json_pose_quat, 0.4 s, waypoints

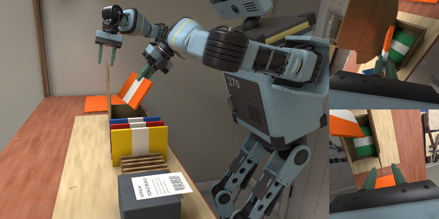R 650 -203 266, 19 24 -95, 98 1 19, 41. L 528 -10 223, 62 -15 -77, -77 -28 -57, 9. Base. Camera 680 895 385, -25 -92 -29, -97 26 3
{"right": {"position": [0.650, -0.203, 0.266], "rotation": [0.017, -0.688, -0.710, -0.153], "gripper": 0.041}, "left": {"position": [0.528, -0.010, 0.223], "rotation": [0.142, -0.737, 0.583, -0.310], "gripper": 0.009}, "base": [0.000, 0.000, 0.000]}

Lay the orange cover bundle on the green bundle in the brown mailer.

{"right": {"position": [0.650, -0.204, 0.265]}, "left": {"position": [0.537, -0.064, 0.180], "rotation": [0.166, -0.625, 0.684, -0.338], "gripper": 0.000}}
